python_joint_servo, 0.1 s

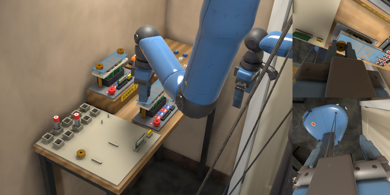R joints 1 -47 129 0 -82 -1, 150 -216 98, 0 0 -100, 0 -100 0, 94. L joints -33 7 92 0 -98 51, 419 0 109, 1 -1 -100, 32 -95 1, 25. Torso joints 833. Base. Camera -169 864 876, 45 -67 -60, -82 -58 3
right.servo_j([0.010, -0.818, 2.252, 0.000, -1.433, -0.009])
right.gripper.move(0.094)
left.servo_j([-0.567, 0.121, 1.600, -0.001, -1.709, 0.889])
left.gripper.move(0.025)
torso.move(0.833)
base.move(0.000, 0.000, 0.000)

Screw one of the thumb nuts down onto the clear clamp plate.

right.servo_j([0.012, -0.817, 2.252, 0.000, -1.434, -0.011])
left.servo_j([-0.571, 0.118, 1.600, -0.007, -1.703, 0.411])
left.gripper.move(0.022)
